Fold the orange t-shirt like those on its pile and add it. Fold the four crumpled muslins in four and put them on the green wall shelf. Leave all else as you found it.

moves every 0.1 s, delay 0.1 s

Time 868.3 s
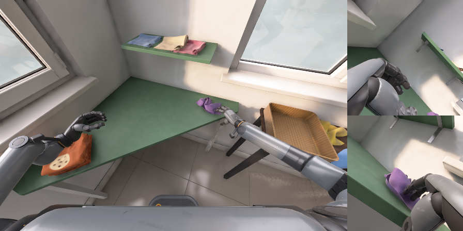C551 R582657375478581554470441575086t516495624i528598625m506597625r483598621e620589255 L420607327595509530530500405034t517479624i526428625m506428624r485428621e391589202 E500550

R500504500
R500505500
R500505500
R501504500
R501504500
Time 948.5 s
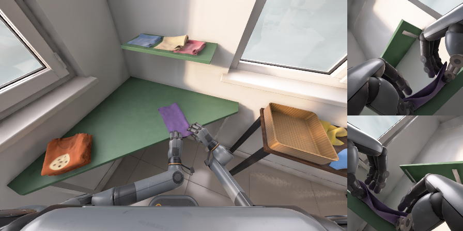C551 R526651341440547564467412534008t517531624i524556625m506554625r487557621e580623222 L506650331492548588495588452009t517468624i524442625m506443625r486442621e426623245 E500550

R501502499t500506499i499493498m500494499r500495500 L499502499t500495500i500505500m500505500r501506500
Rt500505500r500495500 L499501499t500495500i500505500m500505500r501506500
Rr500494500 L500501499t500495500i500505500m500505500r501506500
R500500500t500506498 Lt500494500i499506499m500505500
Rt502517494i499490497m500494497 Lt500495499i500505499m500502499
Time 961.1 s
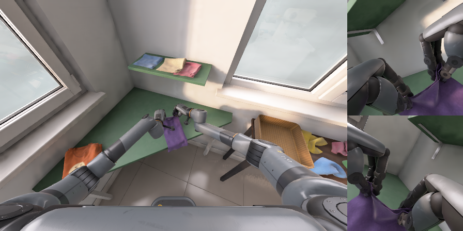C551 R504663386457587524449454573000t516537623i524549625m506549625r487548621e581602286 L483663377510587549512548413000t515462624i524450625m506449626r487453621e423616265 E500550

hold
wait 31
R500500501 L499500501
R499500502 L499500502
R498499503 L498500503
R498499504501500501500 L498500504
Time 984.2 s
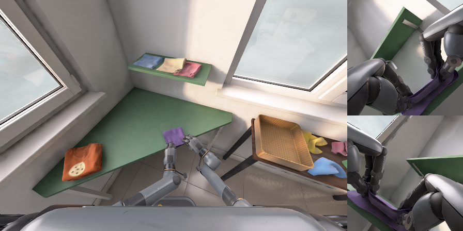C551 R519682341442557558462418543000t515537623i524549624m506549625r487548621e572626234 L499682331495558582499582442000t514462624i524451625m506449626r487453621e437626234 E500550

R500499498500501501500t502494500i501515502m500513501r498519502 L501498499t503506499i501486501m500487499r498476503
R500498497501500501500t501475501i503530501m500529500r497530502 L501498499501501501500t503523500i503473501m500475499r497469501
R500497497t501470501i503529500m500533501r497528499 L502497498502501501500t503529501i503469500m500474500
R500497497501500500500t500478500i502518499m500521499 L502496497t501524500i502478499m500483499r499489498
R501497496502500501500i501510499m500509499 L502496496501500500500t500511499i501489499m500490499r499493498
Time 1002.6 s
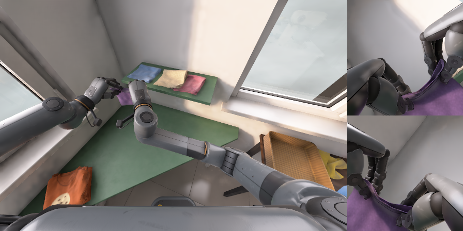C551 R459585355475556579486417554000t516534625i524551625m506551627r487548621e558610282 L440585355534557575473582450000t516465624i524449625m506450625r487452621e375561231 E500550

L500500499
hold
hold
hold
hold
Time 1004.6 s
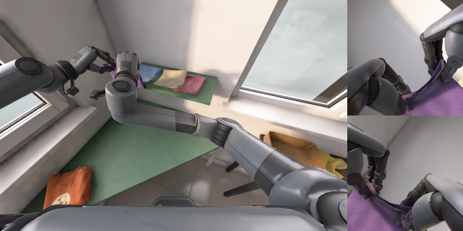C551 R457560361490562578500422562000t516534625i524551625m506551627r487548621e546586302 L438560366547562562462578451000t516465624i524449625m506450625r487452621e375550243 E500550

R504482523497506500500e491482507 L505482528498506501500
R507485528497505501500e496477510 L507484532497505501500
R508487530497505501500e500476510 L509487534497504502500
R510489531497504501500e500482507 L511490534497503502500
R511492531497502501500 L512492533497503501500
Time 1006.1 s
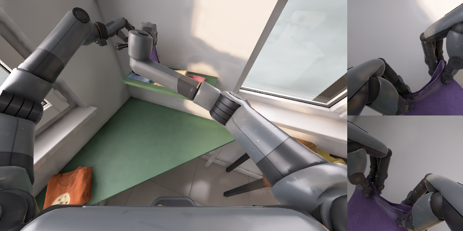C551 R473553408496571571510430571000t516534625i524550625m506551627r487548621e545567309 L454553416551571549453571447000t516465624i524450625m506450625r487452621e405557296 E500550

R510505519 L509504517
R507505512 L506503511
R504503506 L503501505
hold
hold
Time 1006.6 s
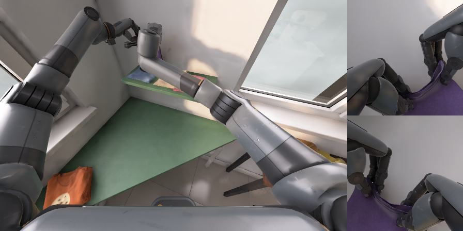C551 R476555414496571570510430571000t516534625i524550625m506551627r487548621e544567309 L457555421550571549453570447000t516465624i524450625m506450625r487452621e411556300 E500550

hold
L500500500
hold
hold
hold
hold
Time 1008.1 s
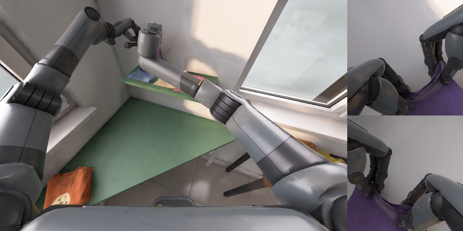C551 R477555414496571571509430571000t516534625i524550625m506551627r487548621e545567309 L457555421550571550453571447000t516465624i524450625m506450625r487452621e412556301 E500550

R501508504 L501508504
R501510504 L501510504
R501513503501499500500 L501513503501500500500
R501515501 L500514501e500505500
R500515498501500499500 L499515498502500500500e495507496
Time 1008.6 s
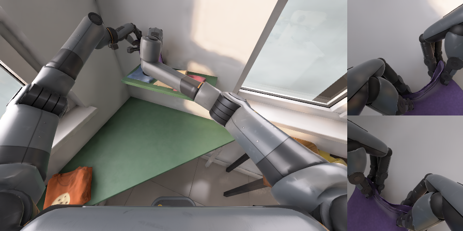C551 R477562416495570571509430570000t516534625i524550625m506551627r487548621e545569308 L458562423550570550453571447000t516465624i524450625m506450625r487452621e413558301 E500550

R498514494502500499500 L497514494
R496513491 L496514491501500499500
R496511490501500500500 L495511490501500499500
R495509488501500500500 L495510488502500499500
R495509486501500499500 L495509487
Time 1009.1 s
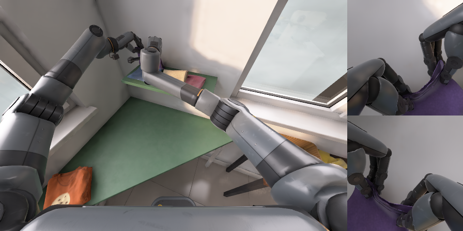C551 R475568411496568573508428569000t516534625i524550625m506551627r487548621e546574307 L456568419551568552454573449000t516465624i524450625m506450625r487452621e407564296 E500550

R495508486501500499500 L494509487
R495508487e504505499 L494508487
R495509487 L494509487
R496509488 L495509488
R495510488 L494509488
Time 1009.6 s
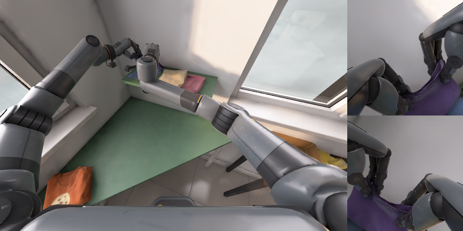C551 R472573405496568574508427568000t516534625i524550625m506551627r487548621e548578306 L453573412551568553454573450000t516465624i524450625m506450625r487452621e400568290 E500550

R495510488 L494510488
R495510488 L494511489
R496510488 L495511489e491502490
R496510489 L495511489
R496511489 L495511490
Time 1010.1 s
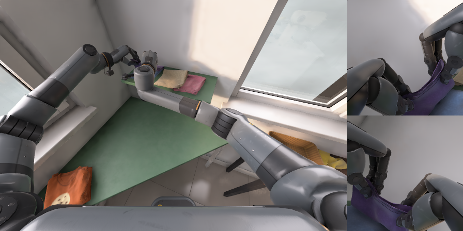C551 R469578398497568574508427568000t516534625i524550625m506551627r487548621e548582304 L450579406551568553454573450000t516465624i524450625m506450625r487452621e395571284 E500550

R496511488 L495511489
R496510488 L495510489
R496509489 L495510490
R497508491 L496508492
R497505493 L496505494
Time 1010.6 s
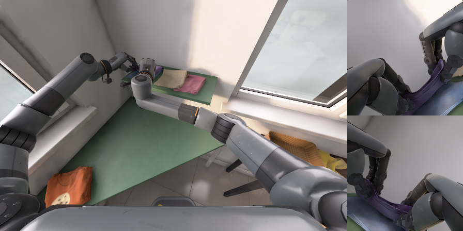C551 R467584393497568574507427568000t516534625i524550625m506551627r487548621e548586302 L448584400551568553454573450000t516465624i524450625m506450625r487452621e392573279 E500550

R498504495 L497504495
hold
hold
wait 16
R501499499 L500499500
R501498499t503525490i499489495m500494495r500505500 L500498500t503477491i499511495m500504497r500495500
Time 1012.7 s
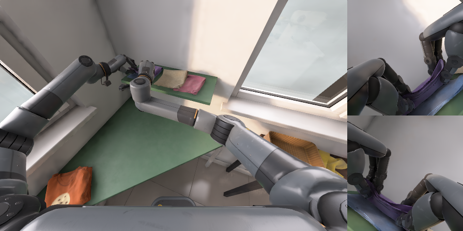C551 R466585391497568574507427568000t516534625i524550625m506551627r487548621e548587302 L447585399551568553454573450000t516465624i524450625m506450625r487452621e391574277 E500550

R500497499t501505497i501508501m500508498r499513501 L500497499t501496497i501494500m500489500r499487501
R499497499t501489499i502518500m500516499r498521501 L500497499t501511499i502481500m500482500r498479500
R499497499t501484499i502520499m500519499 L500497498t500516500i502481500m500485499r499484500
R499496498i502516499r499508499 L501497497t500517501i501485499m500487499r499492499
R498496496t500493500i501508500r499506499 L500497496t500507501i501493500m500493500r499494499
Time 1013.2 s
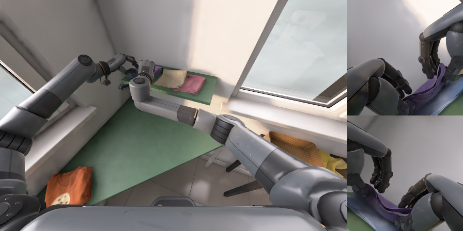C551 R466584391497568573507427568027t517525623i525568625m506568625r486568622e548586302 L447584398551568553454573450026t517475623i525432625m506433625r486432622e390573277 E500550

R498497495i500502500m500502500 L499497495
R498497495 L498497494t500499500
R497497494 L499497493
R497497494 L499497493
R497498493e500498501 L498497493
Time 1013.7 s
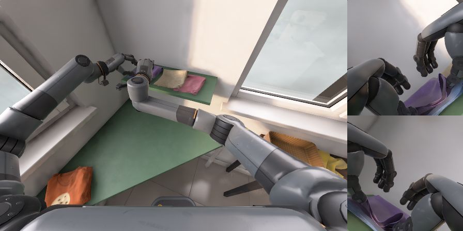C551 R465582388497568573507427568035t517521623i526572625m506573624r485572621e547587302 L447582395551568553454573450034t517479624i526428625m506428625r485428621e388572274 E500550

R497498492 L497498492
R497497491 L497498491
R496497490 L496498490
R496497489 L496497489
R495497487 L495496487
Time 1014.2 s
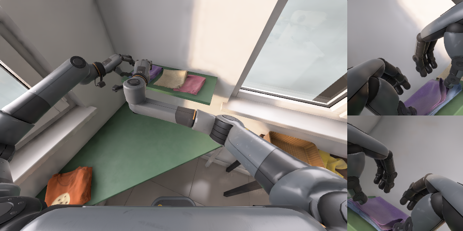C551 R463581384497568574508427568035t517521623i526572625m506573624r485572621e547587301 L445581390551568553454573450034t517478624i526428625m506428625r485428621e385571269 E500550

R494497486 L495497486
R494497484 L494497484e491493484
R493496482 L493497482500500499500e491493483
R493496480 L492496480
R493496481 L492496481
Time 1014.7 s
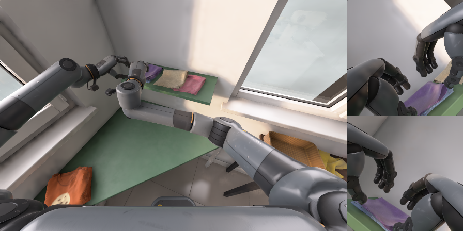C551 R460579375496568573508427568035t517521623i526572625m506573624r485572621e545589300 L442580382551568553455573450034t517478624i526428625m506428625r485428621e380567260 E500550

R495497488 L495497488
R498499496
hold
hold
hold
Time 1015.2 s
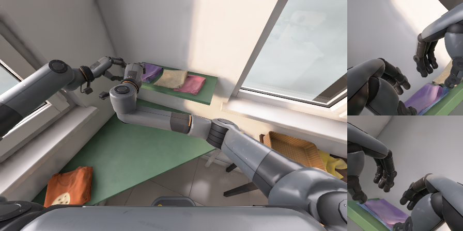C551 R458579371497568574507427568035t517521623i526572625m506573624r485572621e543589299 L440579378551568553454573450034t517478624i526428625m506428625r485428621e379567257 E500550

L500500499
R500499498
R500499499
R501499500
hold
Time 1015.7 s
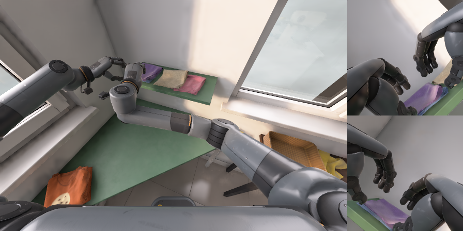C551 R458578371497568574507427568035t517521623i526572625m506573624r485572621e544589300 L440579378551568553454573450034t517478624i526428625m506428625r485428621e379567257 E500550

hold
hold
B496500500
R500500500 B485500500
B470500500
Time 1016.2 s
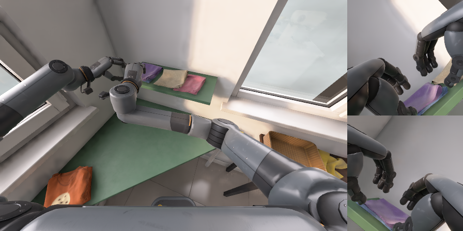C551 R458579371497568573507427568035t517521623i526572625m506573624r485572621e544589298 L440579377551568552454573449034t517478624i526428625m506428625r485428621e380567255 E500550

B456500500
B448500501
B445500501
B447500501
B455500500
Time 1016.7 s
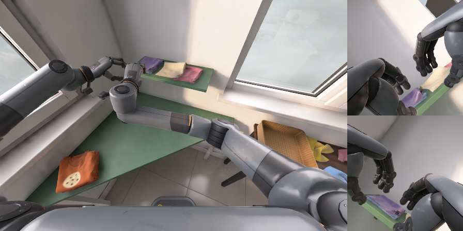C550 R458578371497567574507426567035t517521623i526572625m506573624r485572621e543589302 L440578378551568553454574450034t517478624i526428625m506428625r485428621e379567259 E500550

B469500500
B485500500
hold
hold
hold
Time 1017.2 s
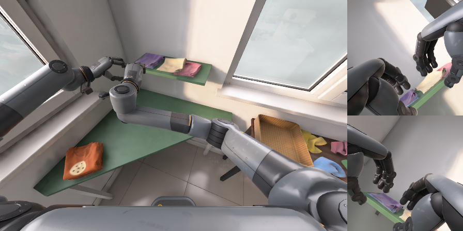C551 R458578371497568573507427568035t517521623i526572625m506573624r485572621e544589299 L440579378551568553454573450034t517478624i526428625m506428625r485428621e379567257 E500550

hold
hold
hold
hold
hold
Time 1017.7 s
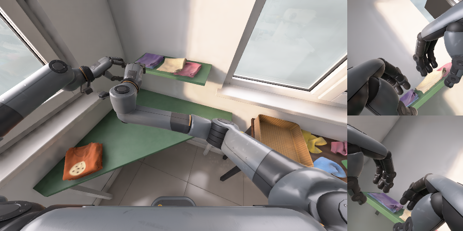C551 R458578371497568574507427568035t517521623i526572625m506573624r485572621e543589300 L440579378551568553454574450034t517478624i526428625m506428625r485428621e379567258 E500550

R505501500t500496500i500504500m500504500r500505500 L498501498500499500500t500504500i500496500m500496500r500496500
R510502496t500490500i501510500m500510500r499510500 L496502493500498500500t500510500i501491500m500491500r499491500
R516504494t500485500i501515500m500515500r499512500 L494503487500496500500t500515500i501486500m500486500r499487500
R521505493500501499500t500483500i502517500m500517500r499515500 L492504484500495501500t500517500i502484500m500484500r499485501
R525506492501501498500t500483500i501514500m500518500r499516500 L490506482500494501500t500518500i502483500m500482500r499485500
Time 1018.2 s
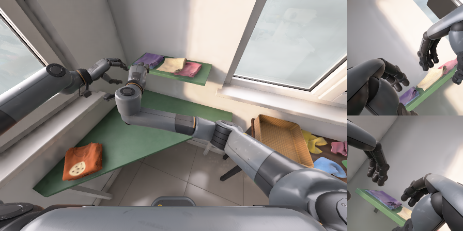C551 R465580369497568573507427568064t517507624i527587625m506587625r484585621e549592299 L437580373548568555457573447062t517492624i527414625m506414625r484414621e377564251 E500550

R528508492t500485500i501514500m500518500r499516499 L489508482500493501500t500515500i502483500m500482500r499485500
R529510492500501499500t500486498i501511500m500514500r499515499e528509495 L489509481500493501500t500515498i501487499m500485500r499486500
R529510492500501499500t500491498e528507494 L491509481500494500500i501492499r499491500
R529510492500501499500i501505499e527508492 L492510481499494500500i500496499m500496499r499494500
R528511492500501499500r500502500e527508491 L493510482499494501500r500496500
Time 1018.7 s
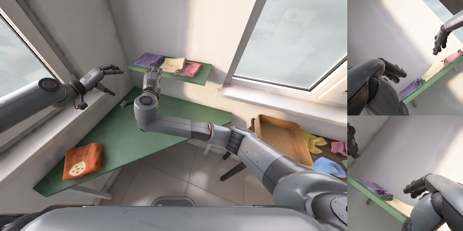C551 R480585365499567574507426567096t517488622i529604624m506607625r482606621e564597295 L432585363540569561463573442096t517512622i529395624m506394625r482396621e375556238 E500550

R528511493 L495510483500494501500
R528512493500501499500 L496511483500495501500
R528512493 L498512484499495501500
R527512493500500499500 L500512485499495500500
R527512494500500499500e528501487 L501512485500495500500
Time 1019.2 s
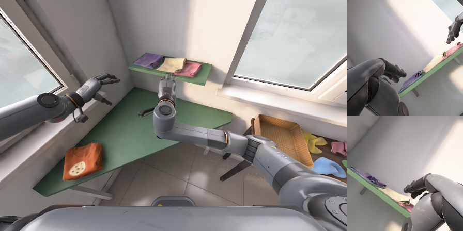C551 R495591361501567574506426567096t517487622i529605624m506607625r482607621e579601289 L430591354533570564468572438096t517513622i529395624m506393624r482393621e375549231 E500550

R528514494500501499500e527499487 L501513485500495501500
R527514494 L500514485500495501500
R526514494500500499500 L500514486500495500500
R526514494 L501515486499495500500e500499492
R526515494 L501515486499495500500
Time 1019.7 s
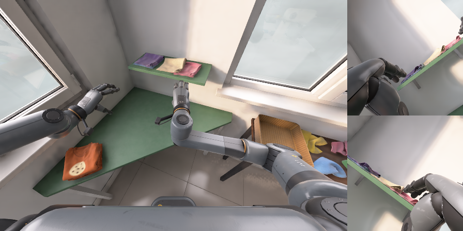C551 R510599358502567575505425566096t517487622i529605624m506607625r482607621e594601280 L430599347526570566474571435096t517513622i529395624m506393624r482393621e375547226 E500550

R527516494500501499500 L501516487500495500500
R527517494 L501517487500496500500
R526517494e523492483 L501517487499496501500
R525517494 L501518488499496501500
R526518495499500499500 L502519488500496500500
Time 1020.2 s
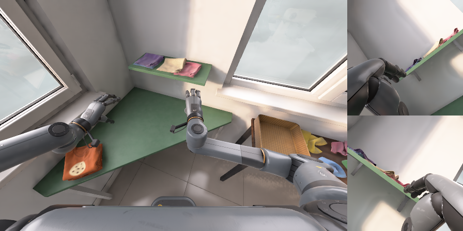C551 R524608355503567575504425566096t517487622i529605624m506607625r482607621e606598270 L431608340520571568479571432096t517513622i529395624m506393624r482393621e376550223 E500550

R525518496 L502518489500496500500
R522517496 L500517490499497500500
R519515496 L500515492500497500500
R515512497 L501512494500498500500
R510508498e507493496 L501508496
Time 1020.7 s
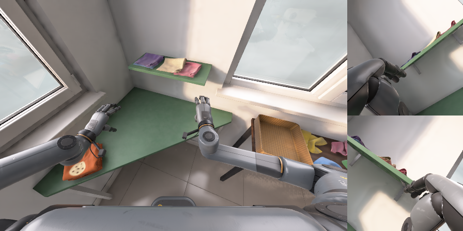C551 R535617353504567574504426567096t517487622i529605624m506607625r482607621e614594262 L431617335516571569484571431096t517513622i529395624m506393624r482393621e376556221 E500550

R505504499e504495499 L500504498
hold
hold
R500500500 L500500500
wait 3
R500501501
hold
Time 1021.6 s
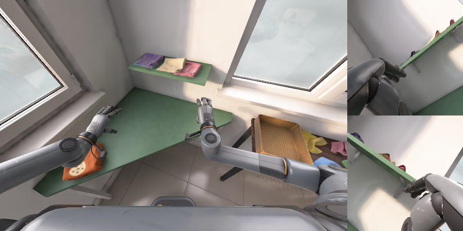C551 R537618353504567574504426567096t517487622i529605624m506607625r482607621e615593261 L431618334516571569483571431096t517513622i529395624m506393624r482393621e376556220 E500550

R500500500
hold
hold
hold
hold
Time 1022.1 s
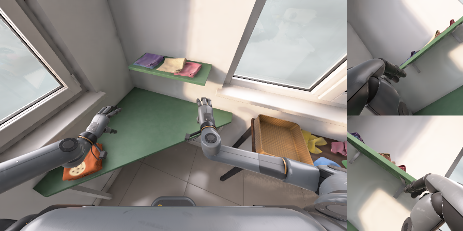C551 R537618353504567574504426567096t517487622i529605624m506607625r482607621e615593261 L431618334516571569483571431096t517513622i529395624m506393624r482393621e376556220 E500550

hold
hold
hold
hold
hold
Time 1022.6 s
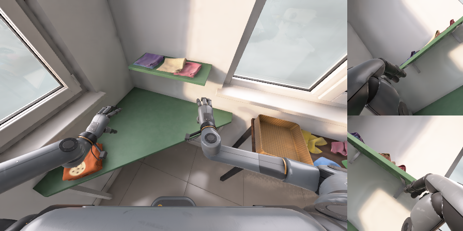C551 R537618353504567574504426567096t517487622i529605624m506607625r482607621e615593261 L431618334516571569483571431096t517513622i529395624m506393624r482393621e376556220 E500550

done
